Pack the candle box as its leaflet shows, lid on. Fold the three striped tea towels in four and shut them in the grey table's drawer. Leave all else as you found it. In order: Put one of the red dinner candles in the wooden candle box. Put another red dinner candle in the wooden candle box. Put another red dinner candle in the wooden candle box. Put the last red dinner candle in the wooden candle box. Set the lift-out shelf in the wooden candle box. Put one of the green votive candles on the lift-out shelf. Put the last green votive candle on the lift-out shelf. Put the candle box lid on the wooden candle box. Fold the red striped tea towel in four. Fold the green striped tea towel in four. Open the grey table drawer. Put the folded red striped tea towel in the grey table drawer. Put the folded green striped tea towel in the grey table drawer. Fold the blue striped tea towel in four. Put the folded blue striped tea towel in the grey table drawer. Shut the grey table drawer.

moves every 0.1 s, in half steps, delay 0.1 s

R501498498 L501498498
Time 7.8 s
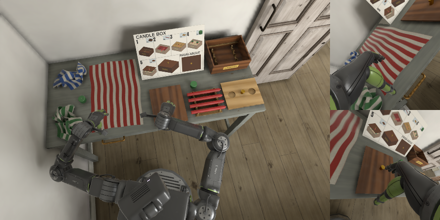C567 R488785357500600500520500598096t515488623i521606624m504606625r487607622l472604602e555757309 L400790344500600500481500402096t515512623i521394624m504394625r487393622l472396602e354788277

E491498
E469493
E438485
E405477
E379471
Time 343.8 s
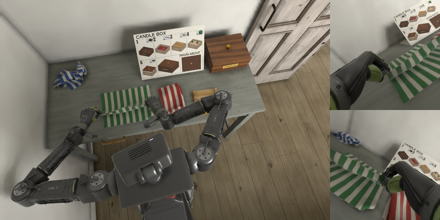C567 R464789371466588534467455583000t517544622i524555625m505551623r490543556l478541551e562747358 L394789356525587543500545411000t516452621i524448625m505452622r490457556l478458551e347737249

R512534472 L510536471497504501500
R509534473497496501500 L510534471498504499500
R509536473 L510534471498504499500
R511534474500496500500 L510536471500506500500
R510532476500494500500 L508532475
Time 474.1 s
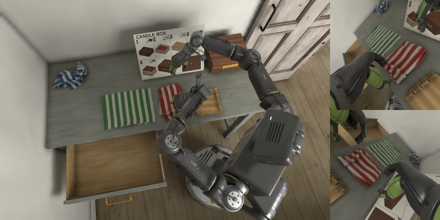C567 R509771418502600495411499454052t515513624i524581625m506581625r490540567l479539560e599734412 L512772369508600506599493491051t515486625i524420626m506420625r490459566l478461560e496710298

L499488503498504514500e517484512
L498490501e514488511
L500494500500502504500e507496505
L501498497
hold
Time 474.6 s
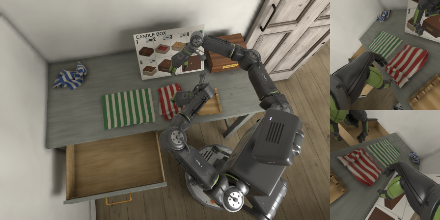C567 R509771418502600495411499454052t515513624i524581625m506581625r490540567l479539560e599735412 L512771370501600505599500488051t515486625i524420626m506420625r490459566l478461560e499707300

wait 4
L500498496
hold
hold
R502502495 L501502497t500501500
R501510493 L503508496i500499500m500499500e495520504
R501520488 L505520497501500502500e493538508
R500528482498498501500t500499500i500501500 L508532498m500499500e491550509
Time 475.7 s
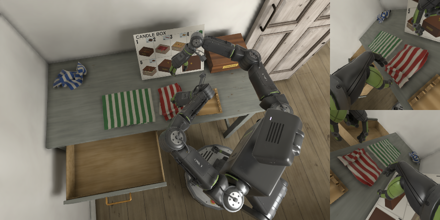C567 R509772417502600495411499454052t515513624i524581625m506581625r490540567l479539560e599736412 L512772370500600505599500488052t515487625i524420626m506420625r490459566l478461560e498711300

R503536479 L513540498503502501500e494552512
R502542477499498503500m500501500 L513542498504502503500t500501500i500499500m500499500e496554511
R504544476497498504500 L512544497502502504500e499560512
R502542477497498504500t500499500 L512544497502502504500t500501500i500499500m500499500e500560509
R503544479499498503500 L510546497e501558506
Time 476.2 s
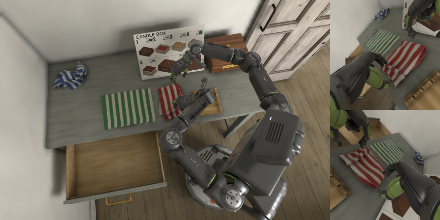C567 R510784412500600493412497453054t515513624i524581625m506581625r490540567l479539560e602742412 L515784370498600506599503487054t515487625i524419626m506419625r490459566l478461560e496726303

R503546479498496501500t500499500i500501500m500501500e504514498 L510546497503500501500t500501500i500499500e503558505
R499544480e500524496 L508546498504500503500e505558502
R498544483499498503500e499532494 L506546499502502504500e505558502
R500546487 L504546498e505556497
R501546493500500500500 L503544496e506556495
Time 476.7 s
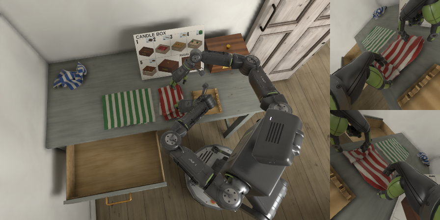C567 R510797408499600491413495451055t515512624i524582625m506582625r490540567l479539560e603748411 L517798370496600508599505486055t514488625i524418626m506418625r490459566l478461560e498742303

R499542494 L500540496e508556494
R498536496 L498534496e507550492
R499524498 L498524496
R501514497 L499514498
R501510497 Lm500499500
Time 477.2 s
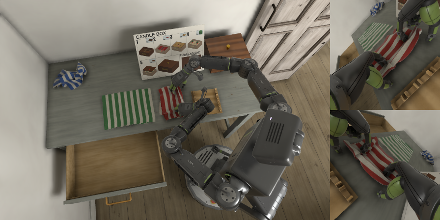C567 R509806407498600491413494451055t515512624i524582625m507582624r490540567l479539560e602752410 L516807370496600508599505486055t514488625i524418626m506419625r490459566l478461560e499752302

Lt501500500
hold
hold
Rm499502502
hold
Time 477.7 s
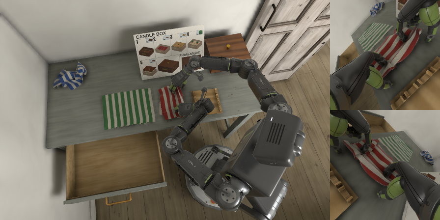C567 R509806407498600491413494451055t515512624i524582625m507581624r490540567l479539560e602752410 L516807370496600508599505486055t514488624i524418626m506418625r490459566l478461560e499752301

Lm500498501
Rm499503502 Lt502501500
hold
Lm501498501
Rt500503500i500499500m500500501r500500499 Lt501497500i500501500m500500501
R502506499t501508500i500496500m500497500r500500498l500500499 Lt501492500i500503500m500503500r500500498l501500499
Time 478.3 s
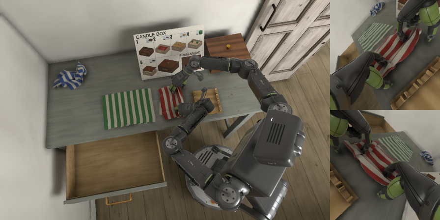C567 R509806407497600491413493451054t515512624i524582625m506581625r490540566l479539560e602752410 L516807370496600508599506486055t514489624i524418626m506418625r490459566l478461560e499752302

Rt500503500i500498500m500499500r500500499l499500500 L501504497t501485498i500507499m500506499r500500497l501500497
Rt501511499i500494500m500494500r500500498l500500499 Lt502476496i499512499m500511498
Rt500498500i500499500m500499501r500500501l500500501 Lt500502500i500501500m500501501r500500501l500500501
L503502496l500500502
Rm500501502 Li500496500m500494502
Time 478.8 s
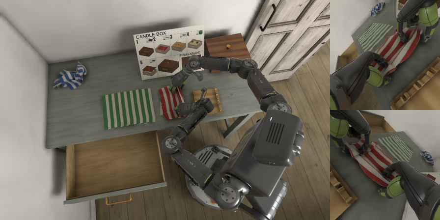C567 R509806407498600491413494451046t515517624i524579625m507579624r490540566l479539560e602752410 L516807370495600508599506486041t515480624i524423625m506424624r490460565l479461559e499752302

Li500497501l500500501
Li500497500m500495501
hold
Rt500503500i500499500 Lt500499500i500501500m500499501
Rt500508499i500496500m499497500r500500499l500500499
Rt500503500i500499500m500499500r499500500 Lt500497500i500501500
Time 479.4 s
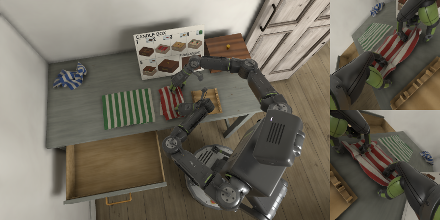C567 R509806407498600491413494451046t515518624i524578625m507579625r490540566l479539560e602752410 L516807370495600508599506486048t515485624i524422625m506422625r490460566l478461560e499752302

Rt500511498i500494499m499494499r500500498l500500498 Lt501489499i500505499m500504499r500500499l501500499
Rt499500500i500499500m500499500r500500501l501500500 Lt502479496i499509498m500509498r500500497l501500497
Rt500508499i500495500m500495500r500500499l501500499 Lt502475494i499512498m500512497
Rt500496501i500499500m500497501r500500501l500500501 Lt501487497i499508499m500508499r500500497l501500497
Ri500499500l500500501 Lt500498500i500504500r500500497l501499497
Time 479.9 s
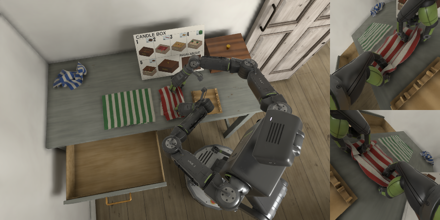C567 R509806407498600491413494451035t515525623i524573625m507577624r490540565l479539559e602752410 L516807370495600508599506486013t517461619i523432624m506432622r490460563l479461556e499752302

Rt500497501i500499500m500497501 Lt499504502m500501501l500500498
Rt500506499i500497500m499498500 Lt499508503i501499501m500499501r500500501l500500501
Rt500501500i500498500m500501501 Lt499513503i501496501m500497502l500500503
Rt500508499i500496500m499496500r500500499l500500499 Lt499513503i501495501m500496502l500500503
Rt501515497i499492499m500491499r500500497l500500497 Lm500496502r500500502l500500503
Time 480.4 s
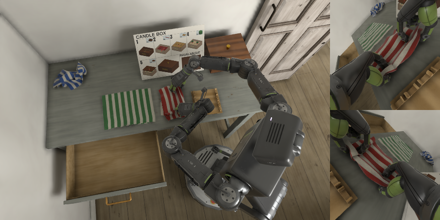C567 R509806407498600491413494451034t515525624i524571625m507577624r490540566l479539559e602752410 L516807370495600508599506486028t516474624i524431624m506431624r490460563l479461557e499752302

Rt502518495i499491498m499490498l501500497 Li500496501m500496502r500500502
Rt501515495i499491498m500490498r500500497 Lt500502500i500499501m500498502r500500502
Rt500504499i500496499m500495500r500500497l501501498 Lr500500502
Rt499498501i500499500m500498501l501500498 Lt500499500i500502500m500501501
Rt499495503i500501501m500500502r500500497l500500498 Lt500494499m500501500
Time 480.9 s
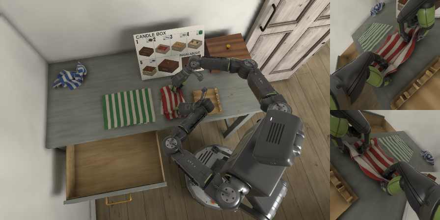C567 R509807407498600491413494451010t516540620i523562624m506567623r490540561l479540555e602752410 L516807370495600508599506486032t515477624i523430625m507430625r490460566l479461559e499752302

Rt499494503r500500497l500500498 Lt500498500i500502500m500501500
Rt500495502r500501498 Lt500495499i500503499m499503499r500500499
Rt500497501l500501499 Lt501489498i499507499m499506499r500500497l500500498
Rt500497501r500502501l500501501 Lt501485496i499508498m499508498l501500497
Rm500500502r500501501l500500501 Lt501486496i499508498m500508498r500500497
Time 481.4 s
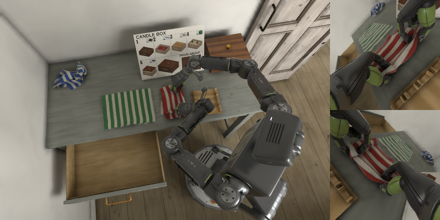C567 R509807407498600491413494451017t515534623i523563625m507567623r490541559l479540553e602752410 L516807370495600508599506486014t516464622i523436624m506435623r490460564l479461557e499752302

Rt500498501i501501501r500500502l500500502 Lt501490497i500506499m500507499r500500497l501499497
Rt500496501i501502501m500499502r500499506l500498506 Lt500495499r500500497
Rm500498501r500499503l500499503 Li500504499r500500497l500500498
Rt500499500i500499500m500497501r500500504l500499504 Lt500496499i500505499m500505499r500500497l500500498
R504506500m500497501 Ll500500498
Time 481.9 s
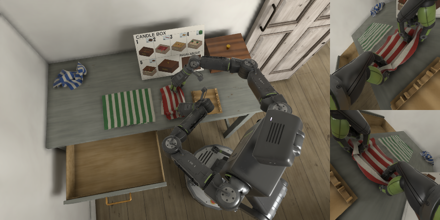C567 R509806407498600491413494451021t515529625i524564625m507566624r491540564l478539558e602752410 L516807370495600508599506486004t517459621i523440624m506439623r490460559l479460554e499752302

Rt500506498i500498499m499500500l501500501 Lt499498500i500503500m500504500r500499498l500499498
Rt501511497i499496499m499498499r500500498l501501498 Lt499500500r500499498
Rt501516495i499494498m499495498 Ll500499499
Rt502520492i498490497m499490497r499500497l501500497 Lt499497499i499503499m499504499r499499499l500499499
Rt502520492i499490497m499489497r499500497l500500498 Lt499494499i499504499m499505499r499498499
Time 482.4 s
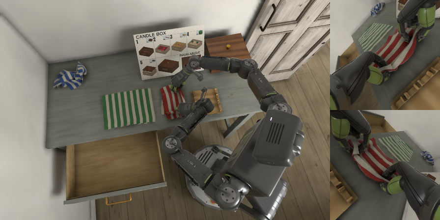C567 R509807407498600491413494450003t516543621i523560624m506563623r490541563l479540557e602752410 L516807370495600508599506486005t517461622i523441624m506440624r490459557l478459551e499752302

Ri499490497l500500498 Lt500487495i499508497m499508497
Rm500493498r500500497l500500498 Lt501483493i499510497m500511496
Rt501516493i498489496m500492498l501501498 Lt501482492i498511496m500511495
Ri498488496r500501497l501501498 Li498511496
Rt501517492m500491497r500501497l500501498 Lt500483492i498512496m499510496
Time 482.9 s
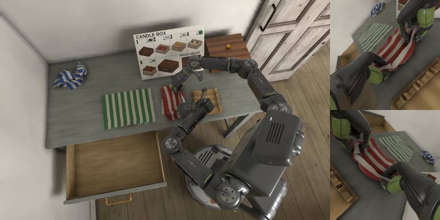C567 R509807407498600491413494451001t517544621i523560625m506560623r490541559l479540554e602752410 L516807370495600508599506486000t518457621i523442624m506443623r490458556l478458551e499752302

Ri498487496l500500498
Rr500501498l500500498 Lt500483492
Rt501518492m499491497l500501498 Lt500482492i498513495m499511495
Ri498487495r500501499
Rr500501499
Ri498486495m500490496
Rt501519491 Lt500481491
hold
Rt501519491
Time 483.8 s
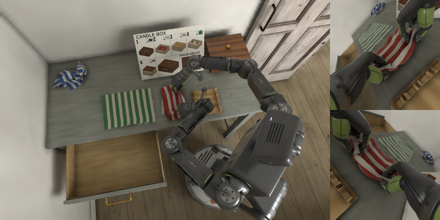C567 R509806407498600491413494451000t517544622i524559625m507560623r490543556l478542551e602752410 L516807370495600508599506486000t518457621i524442625m506443624r490458556l478458551e499752302

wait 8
R503500501 L502500495
R502496499 L502494495
R497486499 L498486496i497513495
R496476500 L496476495
R494466496 L493468495
R493462495m499490496 L493462495
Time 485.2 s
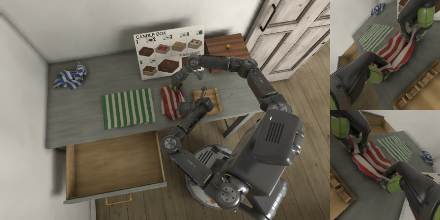C567 R508802407499600491413495451000t517544622i524559625m507559623r490543556l478542551e601750410 L515802370496600508599505486000t518457621i524442625m505444624r490458556l478458551e498750301

R491460495 L493460495
R494462496i497486495 L493464495
R494466496t501520491 L492466497e494472501
R494470496 L494470496e495468503
R496478497i498485494 L496480495e496474502
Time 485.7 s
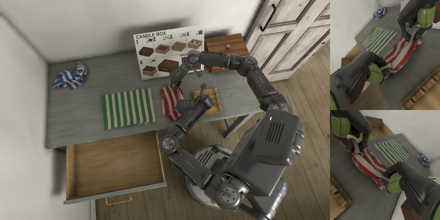C567 R506793406499600491413495451000t517544622i523559625m506559624r490543556l478542551e600747411 L513793370496600508599505486000t518457621i524442625m505444624r490458556l478458551e495743301

R497486499m499490495 L498488496e495478498
R499492498 L498492496
hold
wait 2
L501498497
hold
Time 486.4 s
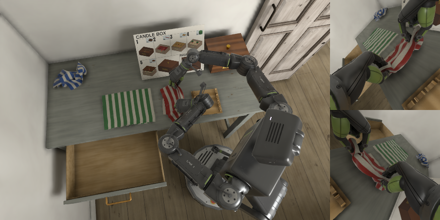C567 R506792406499600491413495451000t517544622i524559625m506559624r490543556l478542551e599746411 L513792370496600508599505486000t518457621i524442625m505444624r490458556l478458551e495740300

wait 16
R498492496 L498492496
R494484496 L496484495
R489474496 L491474495e494472496
R487464495 L487464495e490454494
R484454494e483476497 L483456493e491456491
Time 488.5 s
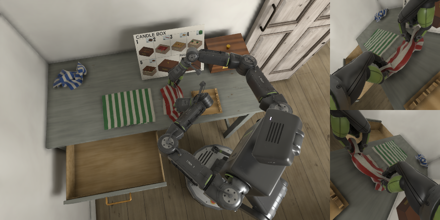C567 R503787406499600491413495451000t517544622i524559625m506559624r490543556l478542551e597744410 L511786369496600508599505486000t518457621i524442625m505444624r490458556l478458551e494734300

R483450493 L483452493
R480444494 L480448494e492450488
R481450493 L480450492e495448489
R481448493 L481446493e493460486
R481448493 L481450493e496460487
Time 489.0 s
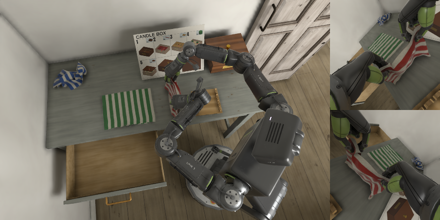C567 R498773405499600491413495451000t517544622i524559625m506559624r490543556l478542551e591737409 L505773368496600508599505486000t518457621i524442625m505444624r490458556l478458551e491723296

R482452495 L481454493e498456487
R484460494 L486460494e499466489
R491472495 L491472495e498482492
R496482495 L494482496e500490496
R499490498
